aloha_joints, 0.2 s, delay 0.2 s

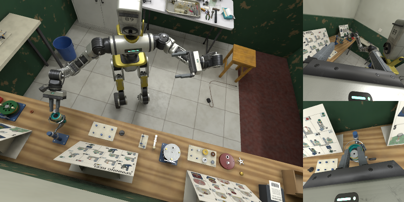R joints -2 47 43 120 -135 86 11, 413 -529 242, 76 -26 -60, -33 -94 0, 23. L joints 82 42 -26 81 -42 89 -21, 415 166 546, -11 -98 -15, -98 8 19, 110. Torso joints 362. Base. Camera 872 -132 1161, -41 19 -89, 22 97 11
[1.439, 0.738, -0.446, 1.413, -0.736, 1.553, -0.374, 1.00, -0.043, 0.815, 0.743, 2.100, -2.363, 1.504, 0.193, 0.21, 0.362, 0.000, 0.000, 0.000]

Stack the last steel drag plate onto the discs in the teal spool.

[1.439, 0.738, -0.446, 1.413, -0.736, 1.553, -0.374, 1.00, -0.009, 0.829, 0.666, 2.024, -2.391, 1.435, 0.189, 0.19, 0.362, 0.000, 0.000, 0.000]
